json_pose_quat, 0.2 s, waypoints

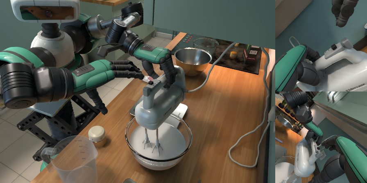R 460 -283 322, 43 40 -81, 42 70 57, 96, tips 15 -13 123, 21 106 124, 4 106 125, -13 107 122, -28 104 102. L 556 -150 275, 50 -10 -86, -83 23 -51, 0, tips 15 -41 121, 22 -53 121, 6 -49 122, -10 -43 56, -22 -42 51. Base. Camera 631 -657 632, -25 76 -61, 95 31 0
{"right": {"position": [0.460, -0.283, 0.322], "rotation": [0.154, 0.277, 0.910, 0.267], "gripper": 0.096, "thumb": [0.015, -0.013, 0.123], "index": [0.021, 0.106, 0.124], "middle": [0.004, 0.106, 0.125], "ring": [-0.013, 0.107, 0.122], "little": [-0.028, 0.104, 0.102]}, "left": {"position": [0.556, -0.150, 0.275], "rotation": [0.174, -0.586, 0.766, -0.200], "gripper": 0.000, "thumb": [0.015, -0.041, 0.121], "index": [0.022, -0.053, 0.121], "middle": [0.006, -0.049, 0.122], "ring": [-0.010, -0.043, 0.056], "little": [-0.022, -0.042, 0.051]}, "base": [0.000, 0.000, 0.000]}

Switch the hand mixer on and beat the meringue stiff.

{"right": {"position": [0.459, -0.282, 0.322], "index": [0.021, 0.105, 0.125], "little": [-0.028, 0.104, 0.103]}, "left": {"position": [0.570, -0.131, 0.278], "rotation": [0.171, -0.586, 0.765, -0.204], "thumb": [0.021, -0.074, 0.101], "index": [0.020, -0.034, 0.112], "middle": [0.004, -0.037, 0.115], "little": [-0.021, -0.041, 0.052]}}
